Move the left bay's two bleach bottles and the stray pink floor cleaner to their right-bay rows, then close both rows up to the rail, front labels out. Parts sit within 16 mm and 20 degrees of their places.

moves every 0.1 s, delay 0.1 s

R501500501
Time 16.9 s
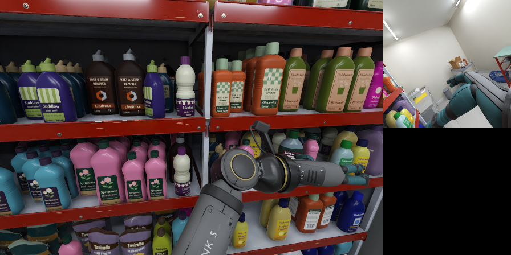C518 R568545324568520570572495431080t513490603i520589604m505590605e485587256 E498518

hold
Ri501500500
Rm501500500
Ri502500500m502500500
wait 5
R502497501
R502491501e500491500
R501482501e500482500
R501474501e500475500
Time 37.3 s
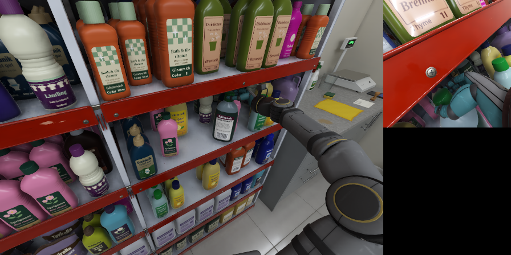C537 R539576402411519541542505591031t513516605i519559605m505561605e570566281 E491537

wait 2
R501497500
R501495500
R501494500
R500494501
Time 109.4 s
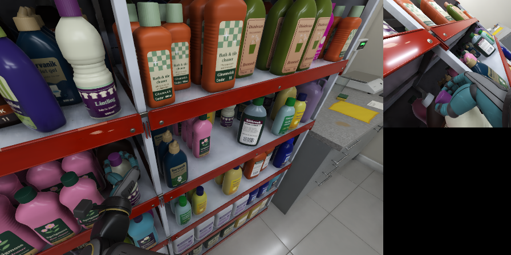C537 R449584324433489573573504568024t513520605i520556605m506557606e527557247 E523536

R502491500
R502485500500500500500
R503482500
R502486500t504519495
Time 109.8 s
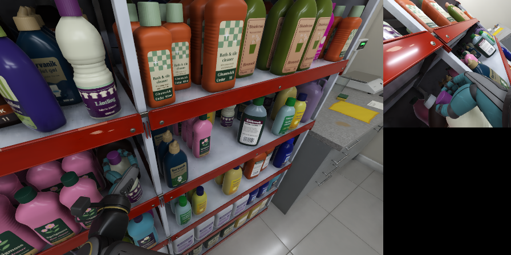C537 R449580323433490573573504568024t511520604i520556605m506557606e529556246 E523536

R502491500
R501496501
hold
hold
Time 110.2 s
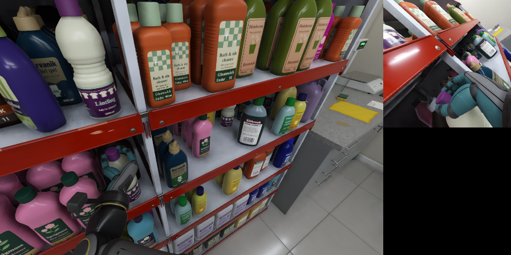C537 R449578324433490573573504568024t512519604i520556605m506557606e530556246 E523536

hold
hold
hold
hold
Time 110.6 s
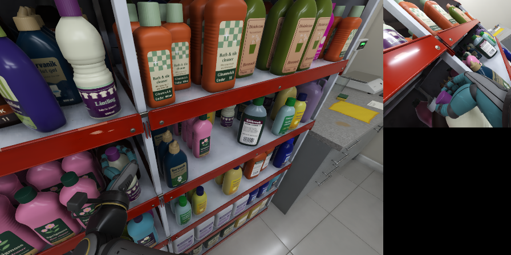C537 R449578324433490573573504568024t512519604i520556605m506557606e530556246 E523536

Rt505520495
hold
hold
hold
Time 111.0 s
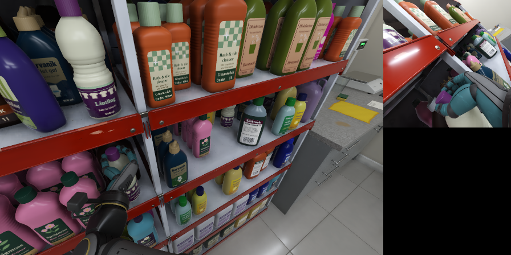C537 R449578324433490573573504568024t513520605i520556605m506557606e530556246 E523536

hold
hold
hold
R505498498
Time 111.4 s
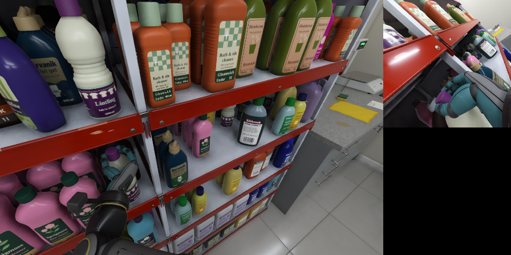C537 R449578324433490573573504568024t513520605i520556605m506557606e530556246 E523536

R509498495500501500500
R515498491500502500500
R522498487500503500500
R529498483500504500500
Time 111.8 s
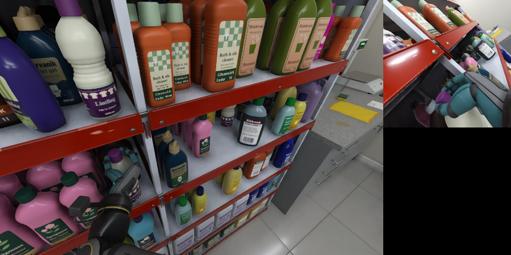C537 R454578320434490574574504567024t513520605i520556605m506557606e533555245 E523536

R535498482500505500500
R539499483500505500500
R541499487500505500500
R543499494500505501500
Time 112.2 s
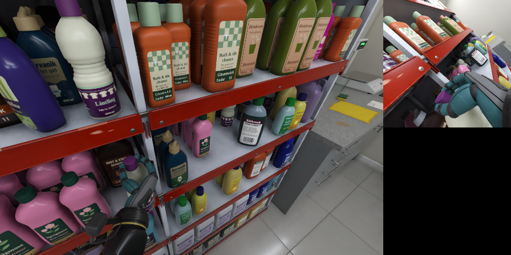C537 R467578314438490578578503562024t514520605i520556605m506557606e544553241 E523536

R545499502500506501500e530500495
R549500511500506500500
R552501519500506500500
R554501527500507500500
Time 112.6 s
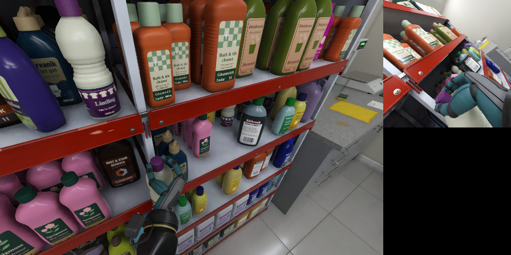C537 R484578317444490582582503557024t514520605i520556605m506557606e556553239 E523536

R552500531500507500500
R547500532500506500500
R541500531500505500500
R536500532500505500500
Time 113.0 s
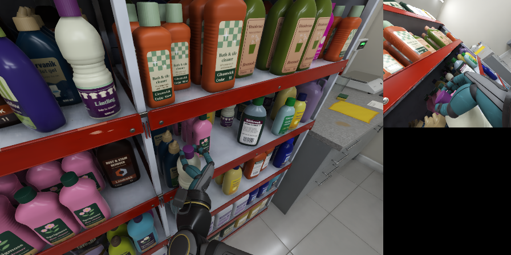C537 R502579329450490586586503550024t513520605i520556605m506557606e562555236 E523536

R533500533500505500500
R532500537500505500500
R531501540500505501500
R529501540500504500500
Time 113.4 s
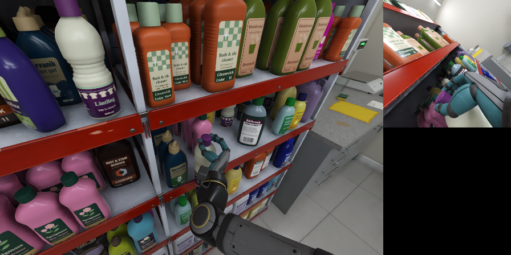C537 R514580342456489589589503545024t514520605i520556605m506557606e559554237 E523536

R526500539500504500500
R524500538500504500500
R523500538500505501500
R523501537500504501500
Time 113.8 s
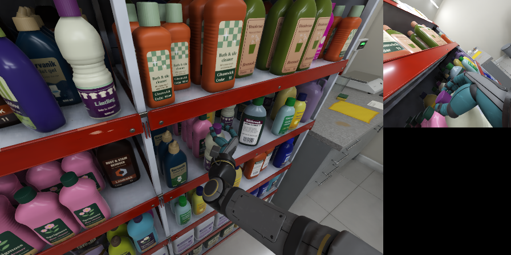C537 R523580357460489591591503540024t514520605i520556605m506557606e551553242 E523536

R522500538500504500500
R523500540500504500500
R524501542500505500500
R523501543500505500500e470509530
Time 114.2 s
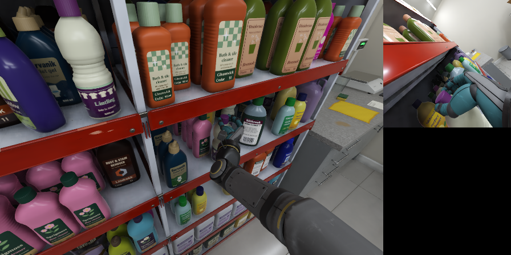C537 R531581372465490593593503535024t514520605i520556605m506557606e542554251 E523536

R522501542500505500500e470512531
R519500540500505500500
R518500536500505501500
R516500532500504501500
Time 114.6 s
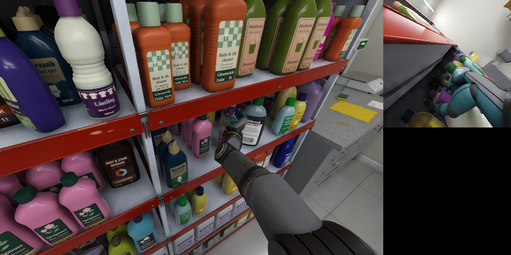C537 R539582387471490595596503529024t514520605i520556605m506557606e532559262 E523536

R513500527500503501500
R510499522500503500500
R507499517
R505499512501502500500
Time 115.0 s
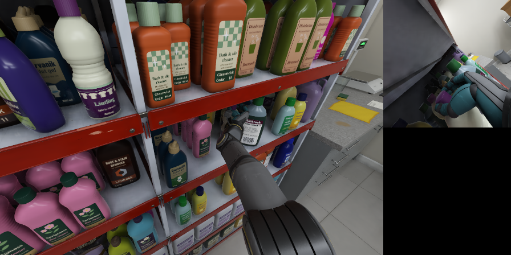C537 R543582396475490596597504526024t514520605i520556605m506557606e529564270 E523536

R504498507
R503498503
hold
hold
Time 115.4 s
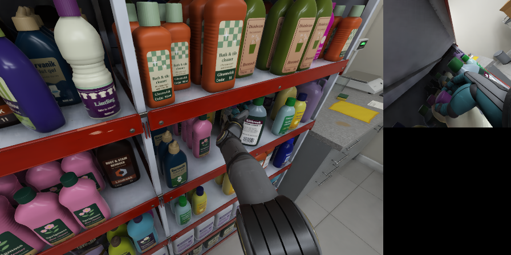C537 R544582398476490596597503525024t514520605i520556605m506557606e528565272 E523536

hold
hold
hold
R501498498
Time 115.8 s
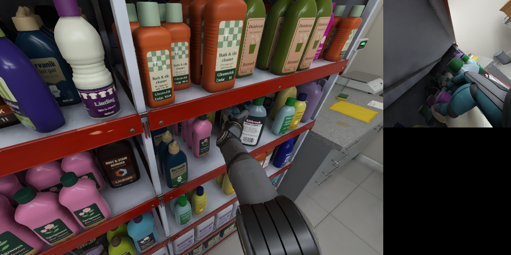C537 R543582398476490596597503525024t514520605i520556605m506557606e528565272 E523536

hold
R501498498
hold
hold
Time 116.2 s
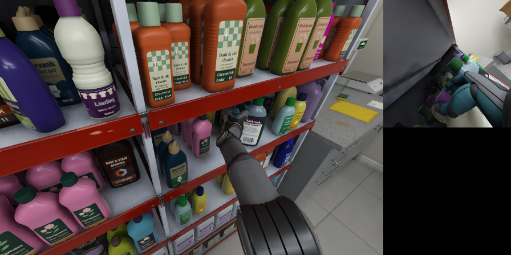C537 R543582398476490596597503525024t514520605i520556605m506557606e528565272 E523536

hold
R502499500
R503499501m499491497
R505499501
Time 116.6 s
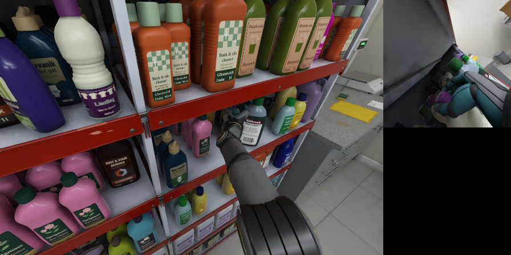C537 R544582398476490596597503525024t514520605i520556605m506557606e528565272 E523536

R506499502
R505498502
R504499502
R503499500
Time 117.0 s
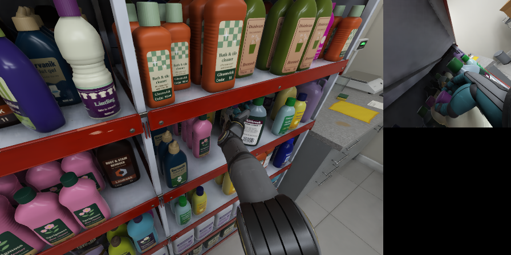C537 R545582399476489596597503525024t514520605i520556605m505557606e528566273 E523536

R502500499
R502501499
R502502500
R502503500
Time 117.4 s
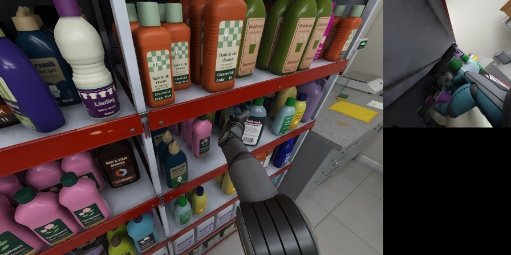C537 R545583399476489596597503525024t514520605i520556605m505557606e528566273 E523536

R502503500
hold
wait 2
R502502500t501510498i500495499m499495499
Rt499500500i500499500m500499500
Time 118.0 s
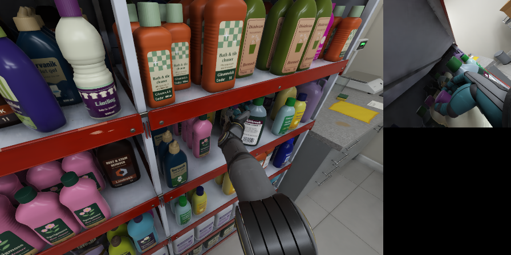C537 R545584399476489596597503525026t514518605i520556606m506557606e528566274 E523536

Rt500499500i500501500m500501500
Rt500499500i499502500m500502500
Rt500499500i500503500m500503500
Rt500498500i500503500m500504500
Rt499492500i500508500m499511499
Ri500509499m499514498
Rt499495499m499513498
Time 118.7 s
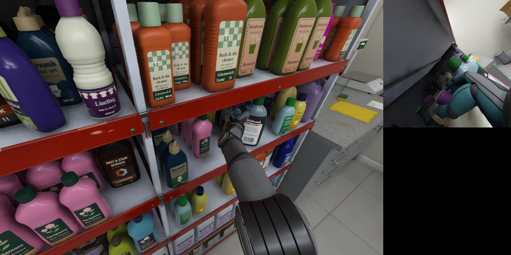C537 R545584399476489596597503525040t514512605i520565606m506565605e528566274 E523536

Ri500503500m499510499
Rm499506499
Rt499500500
R503500497m499502500
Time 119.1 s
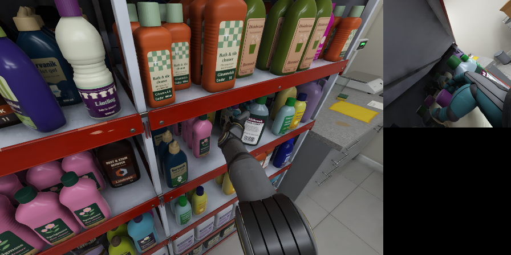C537 R545584399476489596597503525047t513510604i520568605m506572604e528566274 E523536

R503498492m499501500
R503494482500499500500t500501500m499500501
R502490472501499499500m499499501
R499487461502498499500m500499501
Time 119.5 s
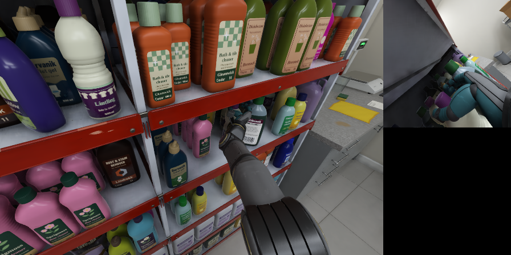C537 R546582393475489596597502525047t513510604i520568606m505572605e531562268 E523536

R494484451502497499500m500498500
R489484443502496499500m501497500
R485484440501495499500
R481484441501494500500
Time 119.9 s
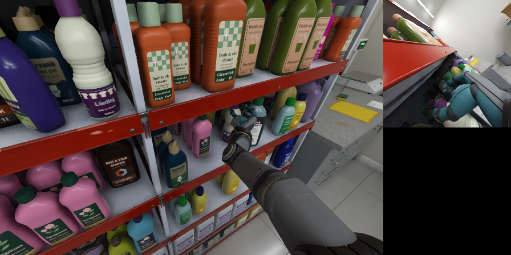C537 R542576374471487595596500529045t513511604i520568606m505569605e543554251 E523536

R477483443501494500500m500499500
R474481446501494500500e549503461
R471477448501494500500e546508467
R468473452501493500500
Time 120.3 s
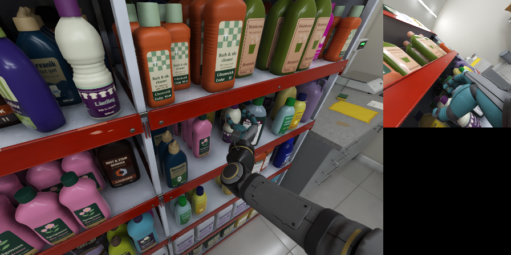C537 R532569353464486592593500536045t513511604i520568606m505568605e561554236 E523536

R465469457501493500500
R462466461501493500500
R460464465501493501500
R459462468501493501500
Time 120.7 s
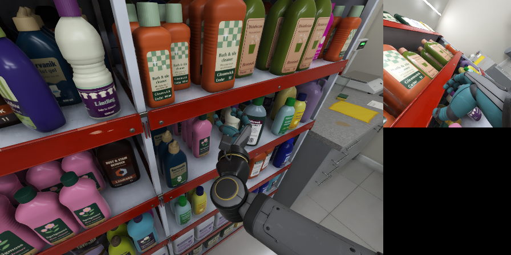C537 R518557338457485589590500544045t513511604i520568606m505568605e569557230 E523536

R458461471501493500500e502500504
R458461472501493500500e498498507
R458461473501493500500e493496508
R458461474501493501500e488495508
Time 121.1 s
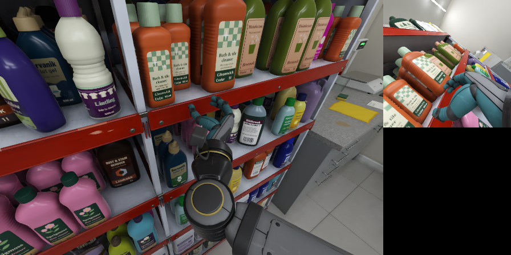C537 R502543327449484585586500551045t513511604i520568606m505568605e568557232 E523536

R458460476501494501500
R457460477501493501500
R457460479501493500500
R457459481501492501500
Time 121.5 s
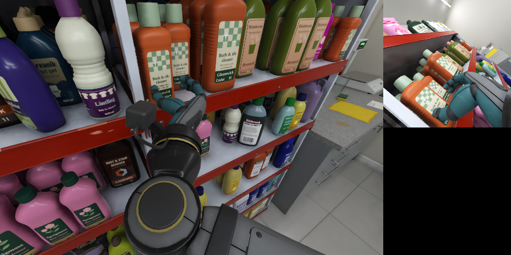C537 R486528318443483580581500558045t513511604i520568606m505568605e561555235 E523536

R456459485501492501500
R456461491502491501500
R460465500502491501500
R468472505501492501500
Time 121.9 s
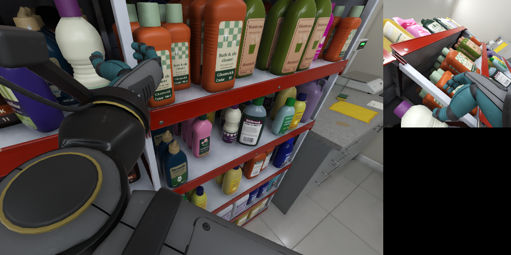C537 R469513314435482574575501566045t513511604i520568606m505568605e549553240 E523536

R479480508501494501500
R489489507
hold
R501498502
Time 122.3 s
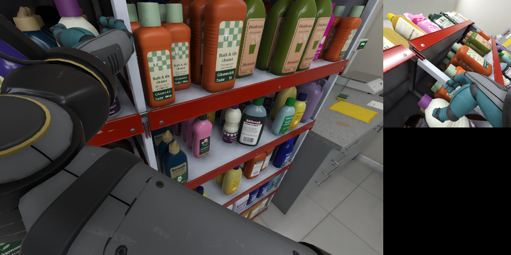C537 R462508316431481570571501570045t513511604i520568606m505568605e542553242 E523536

hold
R503499501500500501500
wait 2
R498497503500499500500
R494494506500498500500
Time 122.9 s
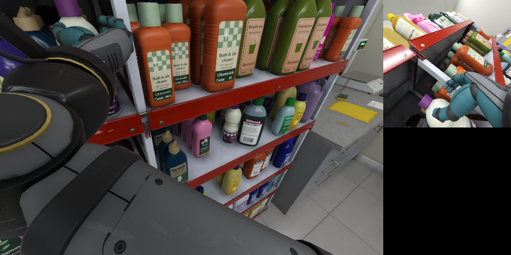C537 R462508316431480570571501570045t513511604i520568606m505568605e542553242 E523536

R488490513500496501500
R484487520500494502500
R483487525499493502500
R484489526499493502500
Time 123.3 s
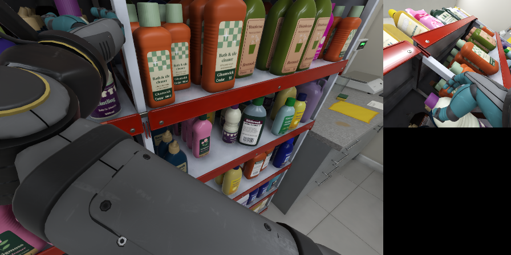C537 R457504321428480566567502574045t513511604i520568606m505568605e535555246 E523536

R489493522500494501500
R493495515500495501500
R498497507
hold
